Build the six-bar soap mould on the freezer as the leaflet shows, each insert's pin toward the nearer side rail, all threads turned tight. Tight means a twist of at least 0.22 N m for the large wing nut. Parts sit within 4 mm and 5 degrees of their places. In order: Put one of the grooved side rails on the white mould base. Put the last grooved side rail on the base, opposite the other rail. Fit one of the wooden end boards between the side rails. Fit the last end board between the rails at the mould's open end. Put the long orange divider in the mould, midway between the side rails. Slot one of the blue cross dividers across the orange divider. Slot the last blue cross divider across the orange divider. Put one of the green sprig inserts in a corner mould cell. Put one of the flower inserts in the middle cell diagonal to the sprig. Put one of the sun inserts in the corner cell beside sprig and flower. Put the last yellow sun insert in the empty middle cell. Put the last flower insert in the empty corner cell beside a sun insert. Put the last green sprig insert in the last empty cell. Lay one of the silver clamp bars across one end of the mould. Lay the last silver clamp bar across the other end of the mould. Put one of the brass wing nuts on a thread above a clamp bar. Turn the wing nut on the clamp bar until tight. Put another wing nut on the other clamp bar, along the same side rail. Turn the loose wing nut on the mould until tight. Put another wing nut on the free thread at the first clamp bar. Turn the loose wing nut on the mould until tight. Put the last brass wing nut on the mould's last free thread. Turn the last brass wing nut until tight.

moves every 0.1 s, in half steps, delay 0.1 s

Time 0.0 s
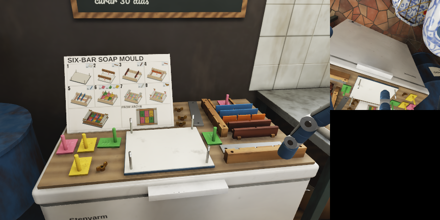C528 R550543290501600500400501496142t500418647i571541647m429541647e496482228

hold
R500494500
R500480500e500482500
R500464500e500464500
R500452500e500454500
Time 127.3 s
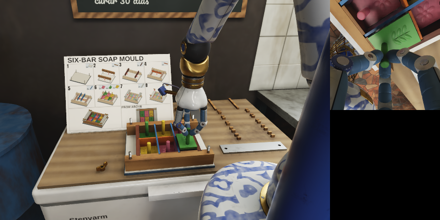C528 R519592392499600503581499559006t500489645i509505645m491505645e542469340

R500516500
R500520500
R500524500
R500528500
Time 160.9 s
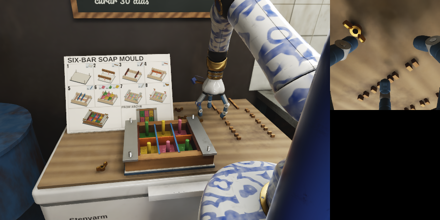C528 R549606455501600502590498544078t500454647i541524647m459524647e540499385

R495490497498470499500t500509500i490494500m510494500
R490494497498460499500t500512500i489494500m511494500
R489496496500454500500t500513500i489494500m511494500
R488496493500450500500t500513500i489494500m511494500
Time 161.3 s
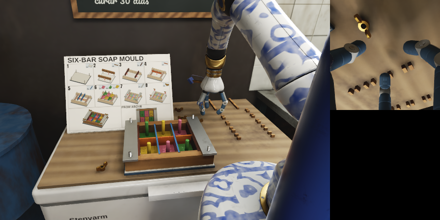C528 R547605454501600502575498566051t500466647i529517647m471517647e541498385

R490496494500448500500t500505499i495497499m505497499
R487496494500446500500t500515494i482490492m518490492
R488496493500444500500t500504500i497498500m503498500
R488496493500444500500t500509497i489494495m511494495
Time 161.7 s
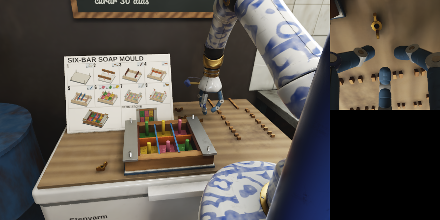C528 R544604453501600502543498590021t500480644i515509643m485509643e544496384

R488498493498446499500t500496502i505503503m495503503
R485500493498450499500
R481502493500456500500
R480504495500464500500t500499501
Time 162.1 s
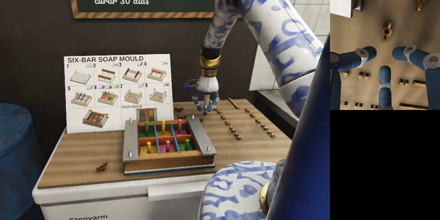C528 R541604451501600501507499600029t500477646i519511646m481511646e545495383

R480506495500474500500
R481506496499482502500
R483506497500490500500
R488508497500496500500
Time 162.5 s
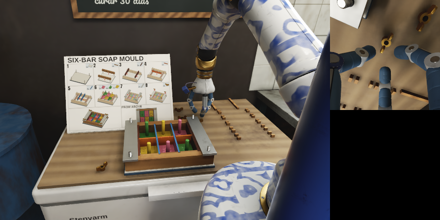C528 R537606450501600501492499600030t500477646i520512646m480512646e544495384

R490506497
hold
hold
hold
R503508502
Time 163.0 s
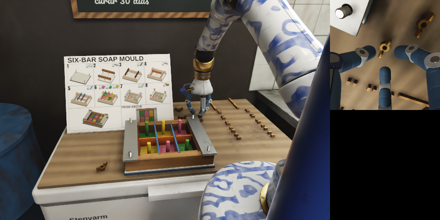C528 R536606450500600501491499600030t500477646i520512646m480512646e544495384

R504518505500502500500
R502530504
R502536501
R500534500
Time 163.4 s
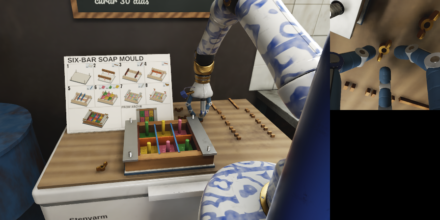C528 R536611451500600501492499600030t500477646i520512646m480512646e544498385

R500524500
R500512500
hold
hold
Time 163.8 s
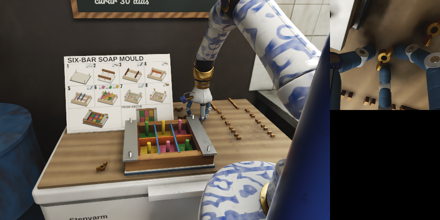C528 R536615451500600501492499600030t500477646i520512646m480512646e543500388

Rt500504500i497498500m503498500
hold
Rt500504500i497498500m504498500
Rt500504500i497498500m504498500
Rt500504500i497498500m504498500
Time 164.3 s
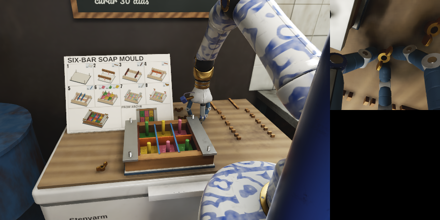C528 R536615451500600501492499600021t500482646i516510646m484510646e543500387

Rt500504500i496498500m504498500
Rt500505500i496498500m504498500
Rt500499500i496498500m504497500
Ri496497500m499500500
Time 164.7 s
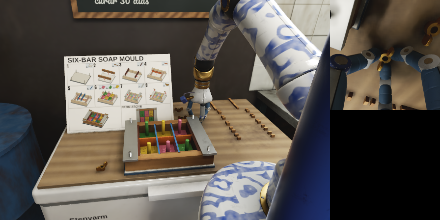C528 R536615451500600501492499600015t500484647i513509647m488508647e543500387

Rt500502499i499498499m501499499
Rt500507498i496497498m504497498
Rt500509497i494496496m508495496
hold
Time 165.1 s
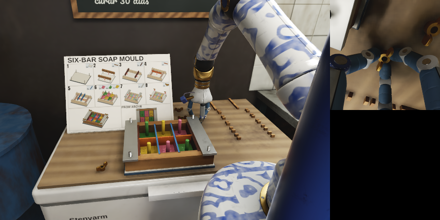C528 R536615451500600501492499600013t500485647i512508647m488507646e543500387

Ri494495496
Rm506495497
Rt500505498i496496498m504496498
hold
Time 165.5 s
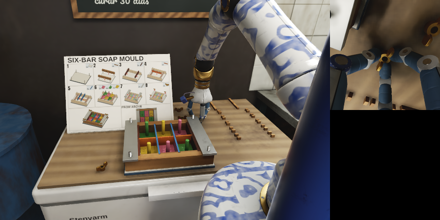C528 R536615451500600501492499600013t500485647i512508646m489507646e543500387

R500496500i497496498
R500490500
R500482500
R501476498
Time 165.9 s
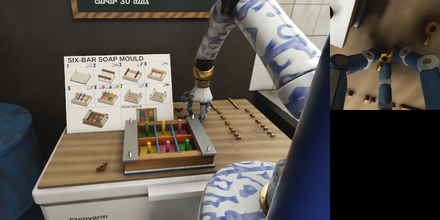C528 R536613451500600501492499600013t500485647i513508647m489507646e544499387

R499472497
R498468499500498500500
R494460499500488500500
R487446494500474500500e497474477
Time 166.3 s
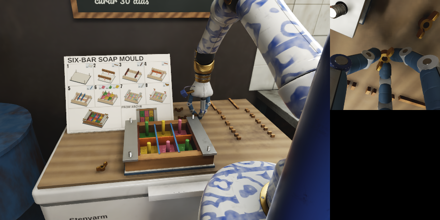C528 R536607450500600501488499599013t500485647i513508647m489507646e544496384

R476444490498458499500
R463454484498438499500
R453470481500420500500
R448480478500410500500t500506497i495495497m504495497
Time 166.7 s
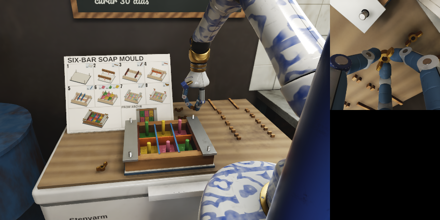C528 R528597447500600501447499585013t500485647i513508647m489507646e544491379

R445486479500406500500t500507497m505495497
R444488480498404499500i494494497
R443488478498402499500m505495497
R443488478500402500500
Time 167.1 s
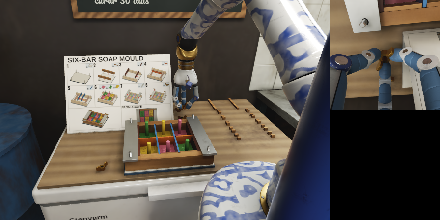C528 R516594443501600501405500530013t500485647i512508647m489507646e544489378

R443488478500402500500i495495497
R443488478500404500500
R443488478499404502500
R443486478499402502500
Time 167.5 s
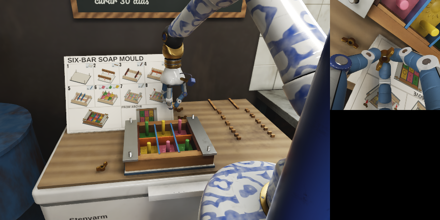C528 R504592438500600501408501460013t500485647i512508647m489506646e544489378

R445488479500402500500
R443488478500402500500
R443488478500402500500
R443488478500402500500
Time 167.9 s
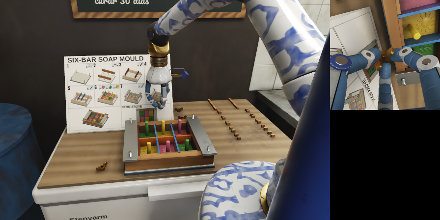C528 R491589433500600501458501409013t500485647i512508647m489506646e543491380

R443488478500404500500
R443488478500404500500
R445488479499404502500
R445488479499406502500
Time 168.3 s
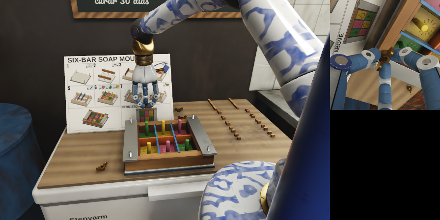C528 R479587428500600501528501404013t500485647i512508647m489506646e540495382

R450494482500414500500
R458506484500426500500
R468518488500444500500
R479528492500464500500
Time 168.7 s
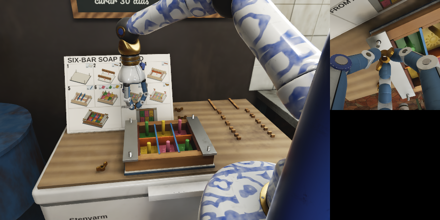C528 R470588425500600500574500433013t500485647i512508647m489506646e536500384

R489530496501480503500
R497524498t500505498i498496498m502496499
R500514500
R500510500500500500500
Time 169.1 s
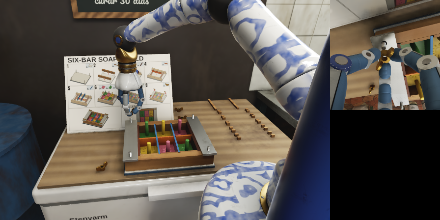C528 R468593424499600500580501440013t500484647i512508647m488506647e536502385

R500508500t500506497
hold
hold
hold
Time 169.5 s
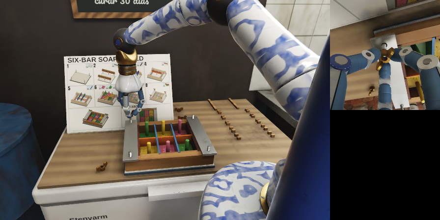C528 R468594424499600500580501440013t500485647i513508646m488506647e535503386

R501504503498500503500
R501508503494500506500
R501508503494500506500
R502506501e512510512
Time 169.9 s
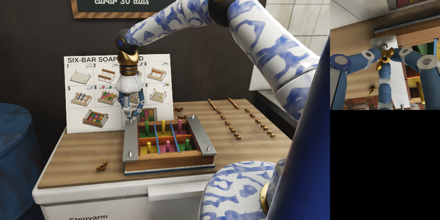C528 R468595425496600498580502440013t500485647i513508646m488506647e537504387

R500508500e508510510
R500512500
R500514500
R500514500
